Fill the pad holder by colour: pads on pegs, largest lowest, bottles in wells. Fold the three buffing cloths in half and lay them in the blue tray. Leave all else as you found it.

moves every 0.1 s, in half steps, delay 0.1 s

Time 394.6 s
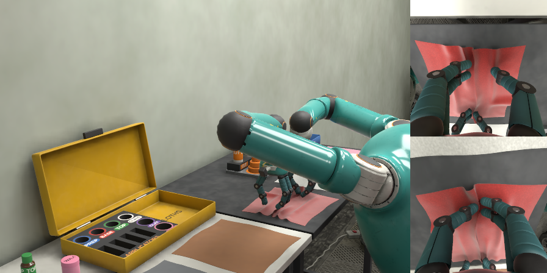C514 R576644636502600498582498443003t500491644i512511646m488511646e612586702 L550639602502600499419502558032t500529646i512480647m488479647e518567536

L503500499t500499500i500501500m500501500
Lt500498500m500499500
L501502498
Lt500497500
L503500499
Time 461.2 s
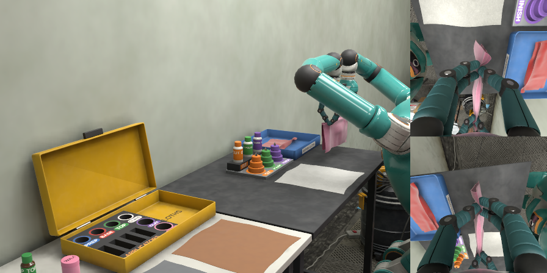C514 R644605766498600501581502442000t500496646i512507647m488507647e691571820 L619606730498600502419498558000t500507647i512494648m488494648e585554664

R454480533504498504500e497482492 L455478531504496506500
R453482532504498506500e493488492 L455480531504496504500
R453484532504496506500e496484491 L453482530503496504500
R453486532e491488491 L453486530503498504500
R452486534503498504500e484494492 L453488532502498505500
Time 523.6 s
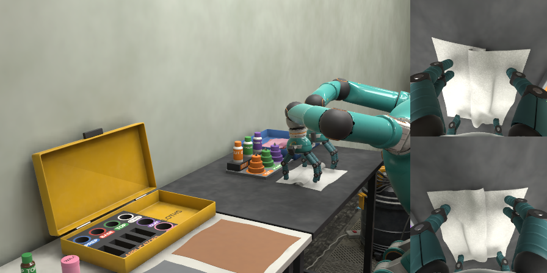C514 R606642704510599494583489446098t500439645i512554647m488554647e639581771 L583642667510599493417512555098t500561645i512446647m488446647e593579599

R489504508500500500500t500494499i500504500m500504500 L490502506502500501500i500496500m500496500
R491504509t500494499i500504500m500504500 L491502504t500505499i500496500m500496500
R492504507500500500500t500493499i500504500m500504500 L493502505i500496500
R490504506t500493499i500503500m500504500 L493500505t500504500i500496500m500497500
R490504506502502501500 L493500505t500503500
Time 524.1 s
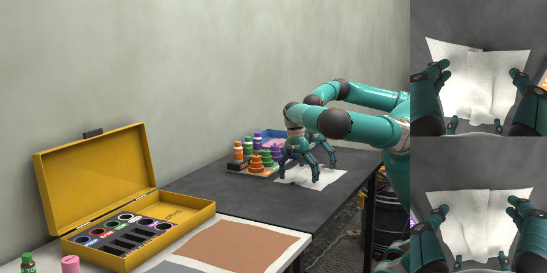C514 R604642706509599494583489446108t500435645i512560647m488560647e639581771 L581642669509599494417511555109t500566644i512440647m488440647e592578600

Rm500501500 Lm500498500
R499502502500500500500 Lt500500501
R499502502t500498500
Rt500499500 Lt500499501
Rt500500501i500501500m500501500 L497502501501500503500t500499500
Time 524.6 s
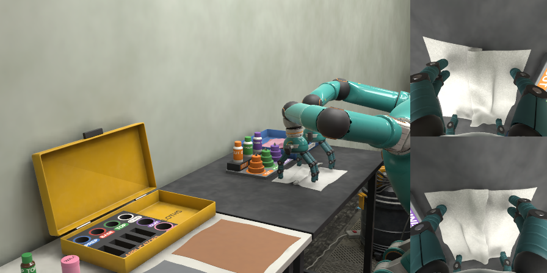C514 R603642706508600495583490445113t500432645i512562647m488562647e639581771 L580642669509599494417511555113t500567645i512438647m488438647e592578600

R494500504503500504500t500501500 L495500502504500506500
R490498506506500510500t500501500 L491496504506500510500t500499500
R490498506509500513500t500502500 L490496506509500513500t500498500
R493498505509500513500t500503501 L492498507509500513500
R494502504507500513500 L496502504508500511500
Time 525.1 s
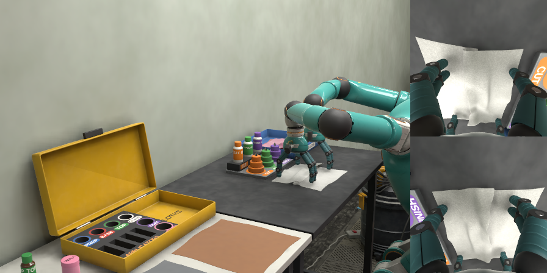C514 R601642707502600499584498445112t500433645i512563647m488563647e640579771 L578642670502600498416502555111t500566645i512438647m488438647e593579598

R496504503506500510500t500502500 L496504503507500508500
R499506502 L497506501504500506500
R500506500t500499500i500501500m500501500 L500506500t500501500i500498500m500498500
R504506497i500501500 L504504497
R506506496t500498500i500502500m500501500 L508504493i500498500m500498500
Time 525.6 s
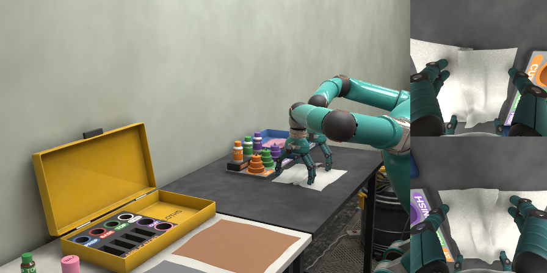C514 R600642708495600503583506445110t500436645i512563647m488563647e640577770 L577643671495600503417494555110t500564645i512437647m488437647e595579596

R508506493m500501500 L511504492t500501500m500497500
R510506494t500499500i500505499m500502500 L513504491t500502500i500498500m500494499
R511506492t500499500i500507499 L513504491m500491499
R511506492t500498500i500510498m500502500 L512504490t500502500i500498500m500489498
R511506492i500512498m500501500 L512504490t500501500m500488498
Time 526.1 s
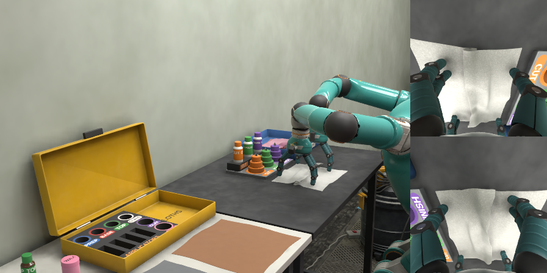C514 R601642707495600503583506445112t500434646i512560647m488566647e640577770 L579643670495600503417494555113t500567645i512434647m488440648e596580595

R511506492t500498500i500514498m500501500 L513504491t500501500i500499500m500489497
R511506492i500514497 L513504491m500490497
R511506492t500499500i500513497m500501500 L511504492500500500500t500502500i500498500m500492498
R511506492t500499500i500510497m500501500 L511504492t500501500
R511504492t500498500i500507498m500503500 L512504490t500502500i500494499
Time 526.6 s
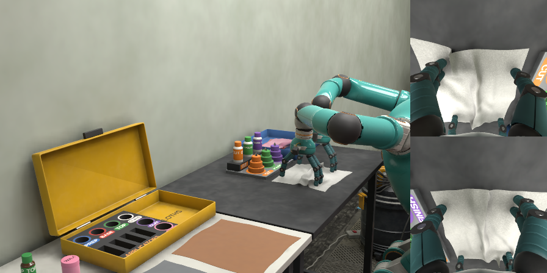C514 R603643706495600503583506445121t500431645i512571646m488567647e640577770 L582643668495600503417494555120t500569645i512436647m488427645e598581593

R511506492t500499500i500499500m500505499 L513504491i500493499m500499500
R511506492t500499500i500495502m500509499 L513504491t500502500i500492498
R511506492t500499500i500494502m500512498 L512504490t500501500i500492498m500500501
R512506490t500498500i500497501m500514497 L512504490t500501500i500492498
R512506490t500499500m500513496 L512502490i500492498m500501500
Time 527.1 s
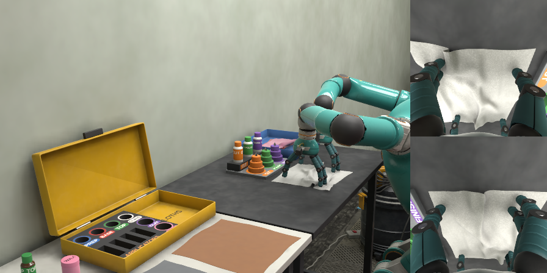C514 R605642705495600503583505445123t500429645i512573646m488565648e640577770 L585643666495600503417494555126t500572645i512431647m488426646e600581591

R511506492t500499500m500513496 L512502490t500501500i500493498
R510506494t500499500i500501500m500510496 L511502492m500499500
R511504492t500498500i500502500m500508497 L513502493t500502501i500497500m500497500
R511504492i500504500m500501499 L513502493t500501500i500498500
R510504494m500499501 L511504492i500500501m500496499
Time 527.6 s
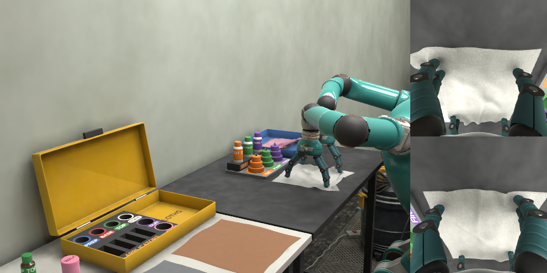C514 R607642703495600503583506445126t500426645i512570647m488579644e640576769 L587643664495600503417494555126t500573645i512423645m488429647e602582589

R509506496i500506499m500497501 L508504493500500500500i500502501m500495498
Ri500507498m500496502 Li500503501
R504506497i500507498m500496502 Li500503501m500495498
Rm500497501 Li500503500
Ri500507497 Li500504500m500496498
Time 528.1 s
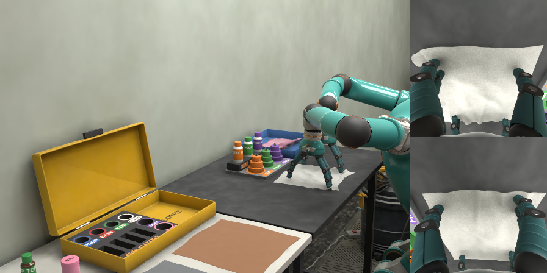C514 R608642703496600503583505445126t500425645i512571648m488575646e640576769 L589643663496600503416495555126t500574645i512424646m488427647e603582588

Ri500506497 Li500504501
Rm500499500
Li500502501
Ri500504498
Ri500503499 Lm500499500
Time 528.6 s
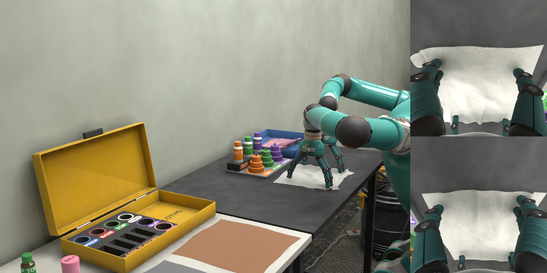C514 R608643703495600503583506445126t500425645i512575646m488573646e640576769 L589643663496600503416495555126t500574645i512427646m488425646e603582588

Ri500502499
Ri500501500
Ri500499500 Lm500500501
Li500502501
R504504497i500499501 Lm500501500
R506504496i500498501 Lm500501500
R507504495i500498501
R506502496m500501500 L500500500m500501500
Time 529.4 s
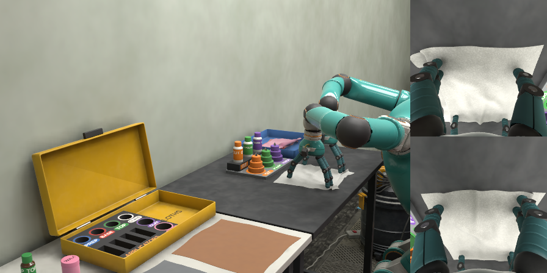C514 R609643702495600503583505445126t500425645i512575646m488572647e640576769 L589643663496600502416495555126t500574645i512428647m488425646e603582588

R504498497500500500500i500499500 L500496500
R501494498 L500490500500500500500m500502500
R500488500500500500500 L500486500i500499500m500501500
R503488499t500507500i500493500m500493500 L500488500498500499500t500493500i500506499m500507500
R504492497497500496500t500513500i500488500m500488500 L502494501497500496500t500487500i500511499m500512500
